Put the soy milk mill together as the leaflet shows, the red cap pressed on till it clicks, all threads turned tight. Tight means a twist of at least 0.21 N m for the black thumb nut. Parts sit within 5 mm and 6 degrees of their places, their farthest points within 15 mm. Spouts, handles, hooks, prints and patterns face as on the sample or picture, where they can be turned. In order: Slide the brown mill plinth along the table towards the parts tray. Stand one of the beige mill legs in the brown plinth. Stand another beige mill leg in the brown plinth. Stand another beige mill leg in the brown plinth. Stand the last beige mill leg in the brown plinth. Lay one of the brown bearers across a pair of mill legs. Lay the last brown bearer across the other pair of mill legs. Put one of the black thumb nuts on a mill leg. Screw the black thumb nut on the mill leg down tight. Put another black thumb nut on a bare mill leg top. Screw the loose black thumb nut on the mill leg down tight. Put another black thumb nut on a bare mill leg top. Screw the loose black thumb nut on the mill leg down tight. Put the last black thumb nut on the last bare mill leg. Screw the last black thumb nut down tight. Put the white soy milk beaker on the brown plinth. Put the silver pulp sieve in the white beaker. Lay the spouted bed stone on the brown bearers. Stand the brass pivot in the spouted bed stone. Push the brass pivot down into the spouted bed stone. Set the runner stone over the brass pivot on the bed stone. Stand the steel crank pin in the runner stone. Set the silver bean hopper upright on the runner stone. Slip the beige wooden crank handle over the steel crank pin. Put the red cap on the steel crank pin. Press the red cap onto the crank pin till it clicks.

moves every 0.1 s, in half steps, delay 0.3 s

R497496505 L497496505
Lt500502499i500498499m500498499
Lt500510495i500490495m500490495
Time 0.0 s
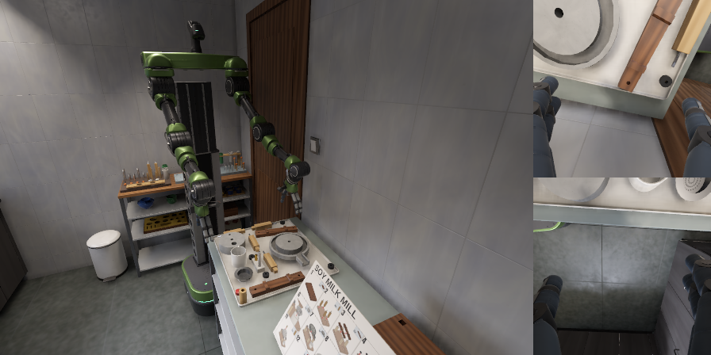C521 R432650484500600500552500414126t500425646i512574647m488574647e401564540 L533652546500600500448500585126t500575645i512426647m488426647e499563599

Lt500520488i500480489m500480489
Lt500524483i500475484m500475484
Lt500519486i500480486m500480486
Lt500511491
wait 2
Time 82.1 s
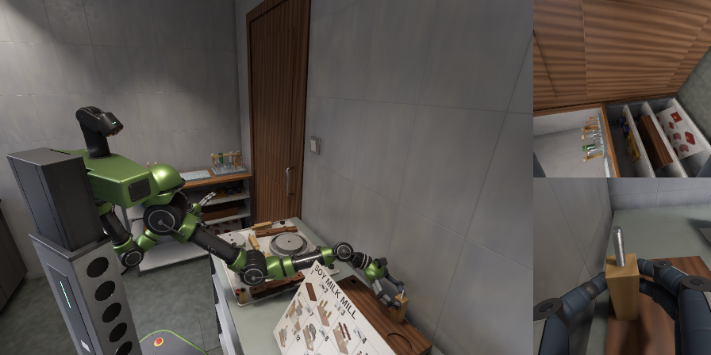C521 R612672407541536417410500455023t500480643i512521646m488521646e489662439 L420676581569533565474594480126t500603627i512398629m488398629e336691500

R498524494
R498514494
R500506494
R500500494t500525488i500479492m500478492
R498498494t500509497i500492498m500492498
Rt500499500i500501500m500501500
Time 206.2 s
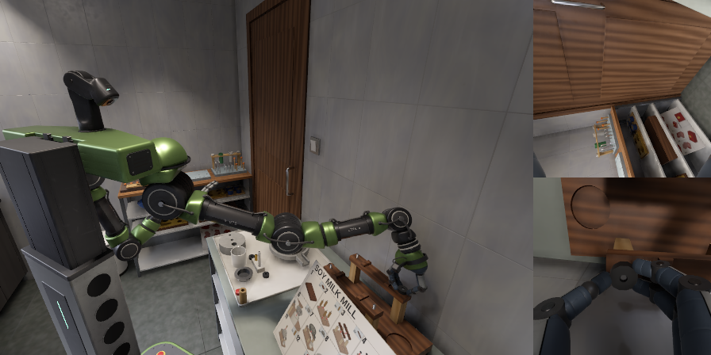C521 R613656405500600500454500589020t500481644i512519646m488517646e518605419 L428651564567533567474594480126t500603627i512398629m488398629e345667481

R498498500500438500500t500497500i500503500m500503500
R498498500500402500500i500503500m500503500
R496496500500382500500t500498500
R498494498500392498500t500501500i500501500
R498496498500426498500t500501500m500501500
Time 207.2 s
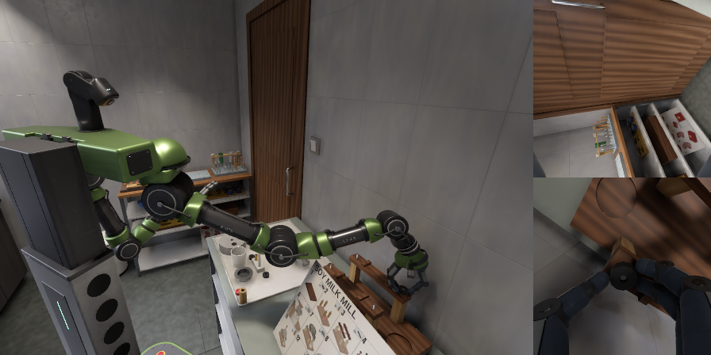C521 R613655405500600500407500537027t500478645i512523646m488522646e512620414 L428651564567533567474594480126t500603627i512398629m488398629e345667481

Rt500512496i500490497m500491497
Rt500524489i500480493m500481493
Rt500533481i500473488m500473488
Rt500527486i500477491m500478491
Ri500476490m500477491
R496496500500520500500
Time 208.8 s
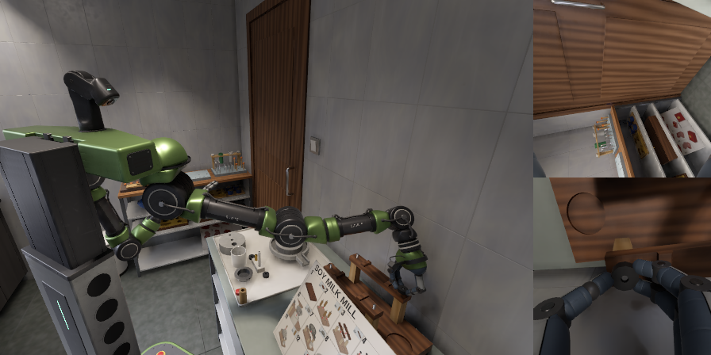C521 R613656405500600500461500592020t500482644i512520646m488518645e519603419 L428651564567533567474594480126t500603627i512398629m488398629e345667481

R496498500500384500500i500501500m500501500
R496496500500386498500t500502500i500499500m500499500
R498496498500420498500t500497502i500500501m500500501
R498496498500456498500t500503500i500495499m500495499
Rt500509498i500491498m500491498
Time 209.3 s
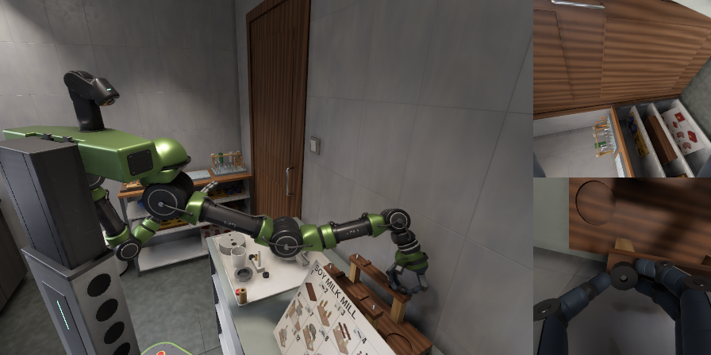C521 R613656406499600500416499554025t500479643i512522646m488521646e513617416 L428651564567533567474594480126t500603627i512398629m488398629e345667481

Rt500509498i500492498
Rt500502500i500499500m500497500
Rt500505499i500496499m500495499
Rt500512495i500491497m500489496
R496498498500512500500t500517493i500487495m500485494
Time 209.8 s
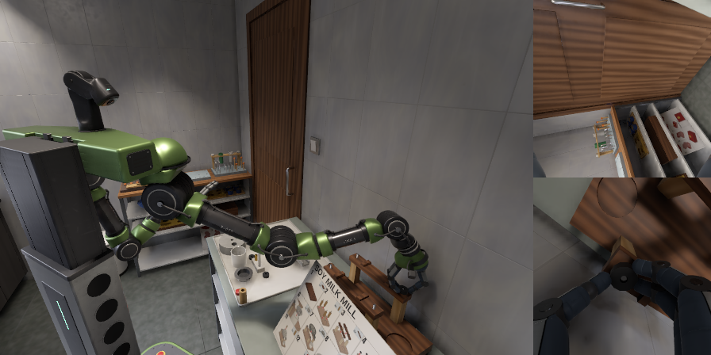C521 R613656405500600500407500537022t500480644i512519646m488519646e512619414 L428651564567533567474594480126t500603627i512398629m488398629e345667481

R496498498500550500500m500486495
R496498498500590500500t500517494i500486496m500485495
R496498500500620500500
R496498500498616500500t500518493i500486495m500484494
R496498498498584498500t500520492i500484494m500483494
R496498498498544498500t500513495i500489496m500489496
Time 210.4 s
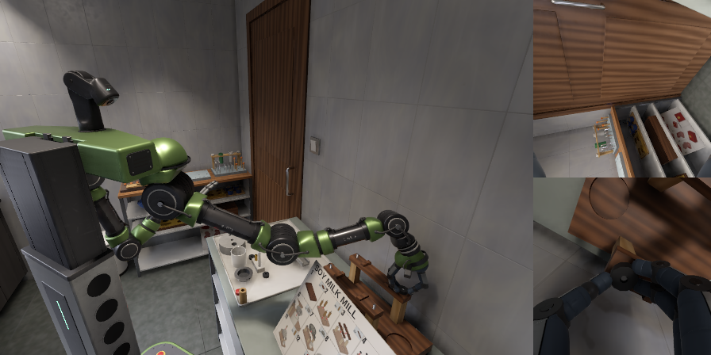C521 R613656405500600501424499565020t500481643i512518646m488518646e515614417 L428651564567533567474594480126t500603627i512398629m488398629e345667481

Rt500503499i500497499m500497499
R496496500500492500500t500499500i500501500m500501500
R498498500500454500500t500498500i500502500m500502500
R498498500500416500500t500498500i500503500m500503500
R496498500500388500500i500502500m500502500
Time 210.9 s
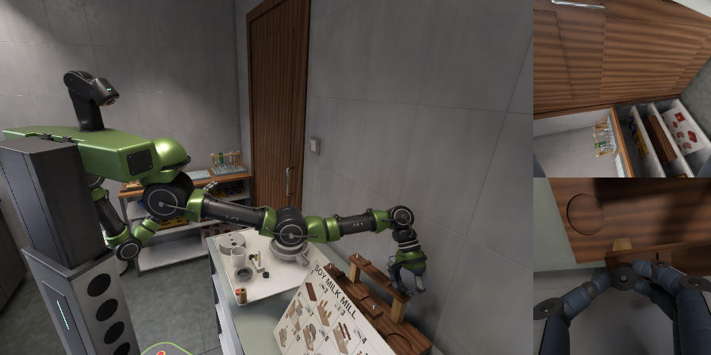C521 R613656405500600500461500592021t500480644i512519646m488518646e519604419 L428651564567533567474594480126t500603627i512398629m488398629e345667481

R496496498500384498500t500501500i500499500m500499500
R498496498500412498500t500501500i500499500m500499500
R498496498500448498500
hold
hold
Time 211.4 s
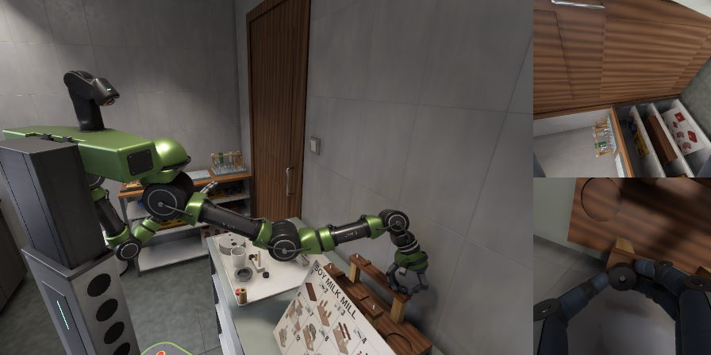C521 R613656405500600500413500550025t500478644i512521646m488520646e512619415 L428651564567533567474594480126t500603627i512398629m488398629e345667481

hold
Rt500497502i500498501
Rt500510497i500491498m500491497
Rt500524490i500481493m500480493
Rt500534481i500474487m500473488
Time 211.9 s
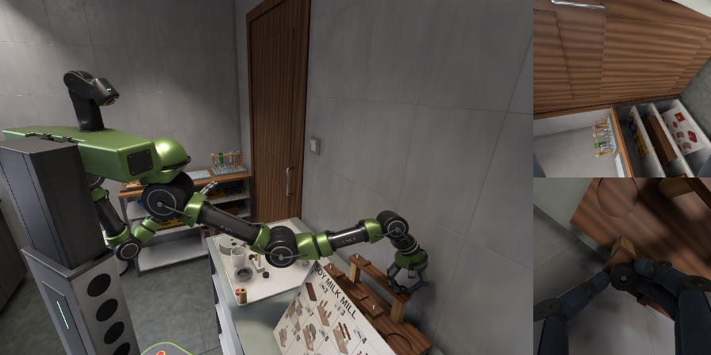C521 R613656406500600500407500537025t500478644i512520646m488520646e512620414 L428651564567533567474594480126t500603627i512398629m488398629e345667481

R498496498500506500500t500529485i500476489m500477490
R496496498500542500500t500525488i500478491m500480492
R496496498500584500500t500519493i500483494m500484495
R496498500500616500500t500515495i500486495m500487496
R498498500498620498500
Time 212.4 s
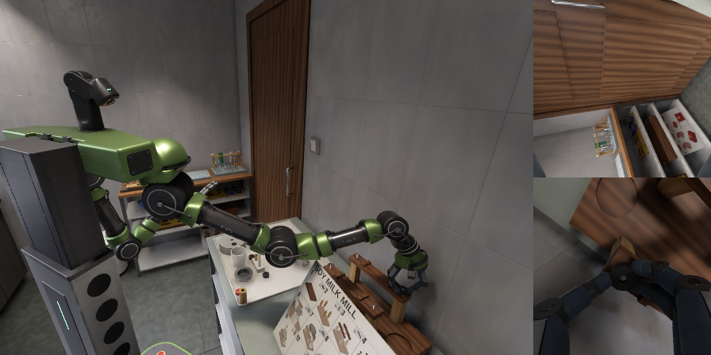C521 R613656405500600500412499548019t500481643i512518646m488517645e512619415 L428651564567533567474594480126t500603627i512398629m488398629e345667481

R496498498498590498500
R496498498498552498500t500511496i500491497m500492497
R496498498t500504499i500497499m500497499
R496496498500500500500t500499500i500501500m500501500
R496496498500464500500t500498500i500502500m500502500
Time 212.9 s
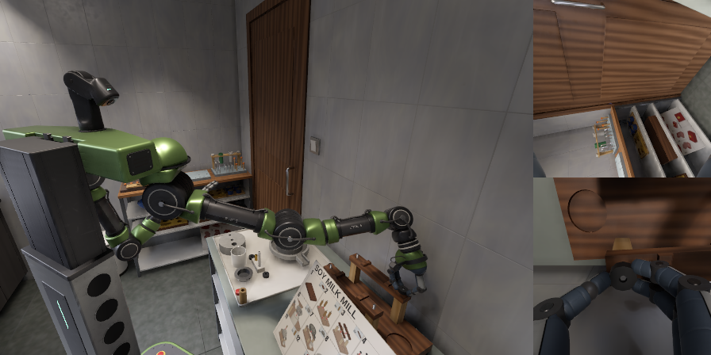C521 R613656405500600500459500591020t500480644i512518646m488517646e519605419 L428651564567533567474594480126t500603627i512398629m488398629e345667481

R498498500500424500500t500497500i500503500m500503500
R498498500500392500500m500502500
R498496500500376500500t500499500
R496496498498400498500i500502500m500503500
R498496498500440496500t500499500i500502500
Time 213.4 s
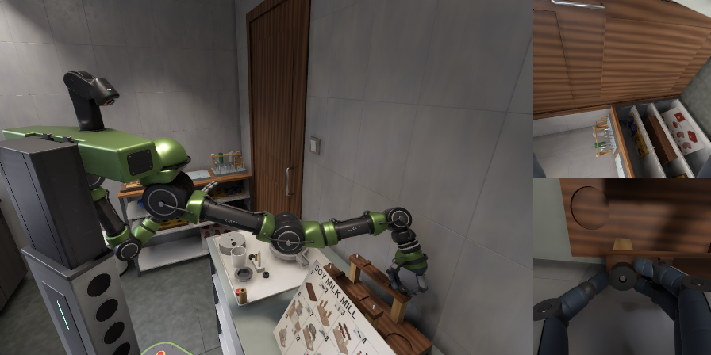C521 R613656406499600500432499573026t500477644i512521646m488520646e515613417 L428651564567533567474594480126t500603627i512398629m488398629e345667481

R498496500500478498500m500503500
Rt500499501m500502501
Rt500499501i500501501
R496498498i500499501m500500501
Rt500504500i500496500m500495500
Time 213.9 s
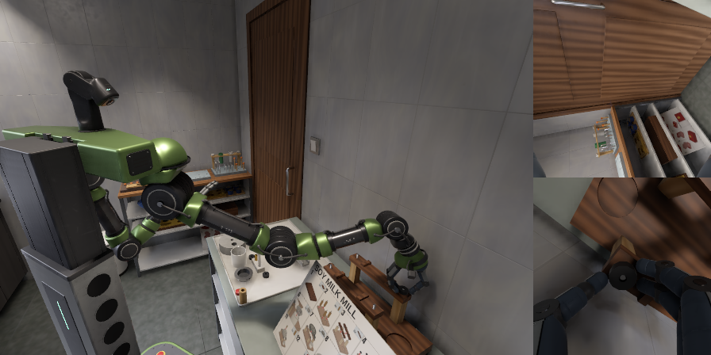C521 R613656406500600500407500537030t500476644i512523646m488523646e512620414 L428651564567533567474594480126t500603627i512398629m488398629e345667481

Rt500504500i500495500
R496498498500530500500t500502500i500499500m500499500
R496498498500572500500t500510497i500491498m500492498
R496498498500608500500t500518493i500485495m500486495
R496498500500624500500t500521491i500483494m500483494
R498498498498602498500m500483494
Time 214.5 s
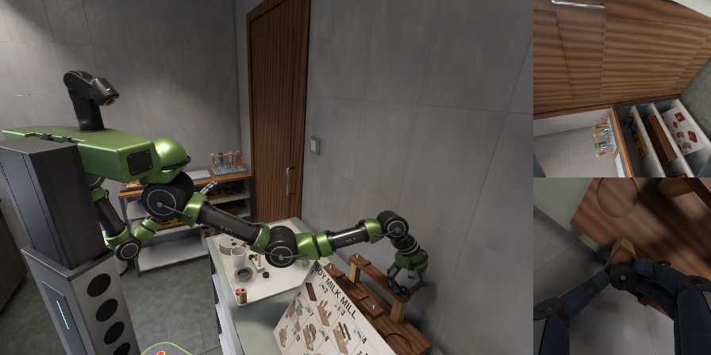C521 R613656405500600500410500544025t500478645i512520647m488520647e513618415 L428651564567533567474594480126t500603627i512398629m488398629e345667481

R498496498498564498500t500514494i500489496m500486495
Rt500506498i500495498m500494498
Rt500499500i500501500m500501500
R496494500500476500500t500498500i500502500m500502500
R496496500500438500500t500497500i500503500m500503500
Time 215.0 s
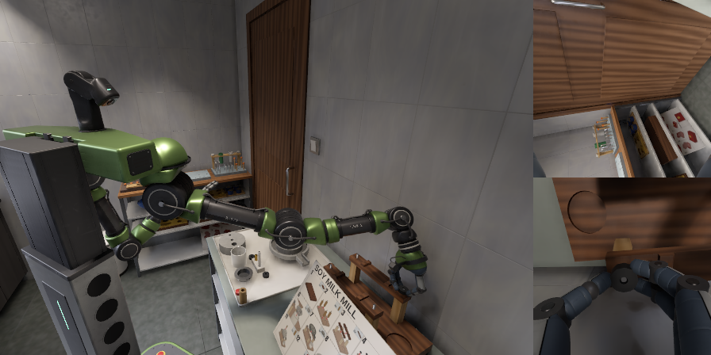C521 R613656405500600500460500592019t500481644i512517646m488519646e519603419 L428651564567533567474594480126t500603627i512398629m488398629e345667481

R496496500500404500500i500503500m500503500
R496498500500384500500t500498500
R498496500500392498500t500501500i500499500m500499500
R498498498500426498500i500499500m500499500
R498496498500462498500i500501500
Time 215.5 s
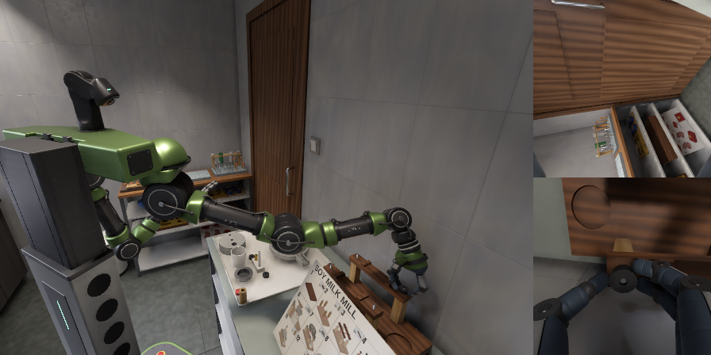C521 R613656405499600500431500572027t500477644i512520646m488522646e514615417 L428651564567533567474594480126t500603627i512398629m488398629e345667481

hold
hold
hold
Rt500498501
Rt500506499i500494499m500494499
